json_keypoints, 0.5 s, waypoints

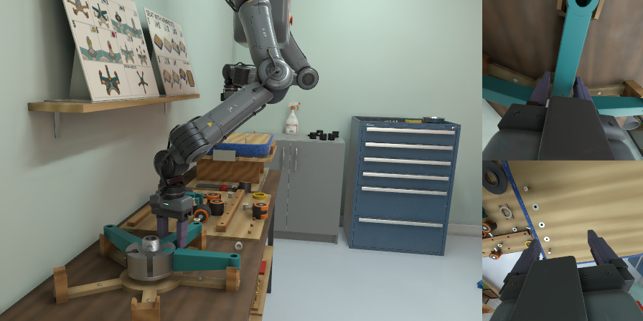R 170 -330 312, 0 0 -100, 0 -100 0, 94. L 163 543 66, 0 -1 -100, -95 30 0, 47. Base. Camera -146 1479 474, 14 -97 -19, -99 -15 3
{"right": {"points": [170.1, -329.8, 431.8, 170.0, -272.8, 311.9, 170.1, -386.8, 311.8]}, "left": {"points": [163.3, 543.7, 186.5, 131.6, 553.1, 66.4, 195.1, 532.9, 66.5]}, "base": [0.0, 0.0, 0.000]}

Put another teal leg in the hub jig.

{"right": {"points": [170.2, -329.8, 431.8, 170.1, -272.7, 311.8, 170.1, -386.7, 311.8]}, "left": {"points": [165.3, 540.8, 218.8, 133.5, 549.9, 98.7, 197.6, 530.5, 98.9]}}
